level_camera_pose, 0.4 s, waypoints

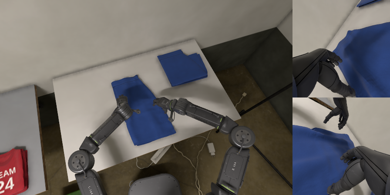R 91 990 358, -8 100 2, -80 -7 59, 70, tips 13 -2 105, 18 81 105, 3 81 105, -10 81 102, -24 81 89. L -124 993 379, -11 99 2, 14 3 -99, 70, tips 13 2 105, 18 -80 106, 3 -80 105, -11 -81 102, -23 -81 89. Base. Camera 1080, 1 92 40, 100 -1 0
R523748339492600502420493559070t500500500i500500500m500500500r500500500l500500500 L469748345489599502514503401070t500500500i500500500m500500500r500500500l500500500 B500500500

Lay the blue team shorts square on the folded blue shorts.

R515755351499600502459498591070 L470755337499600501530502405069l500499500
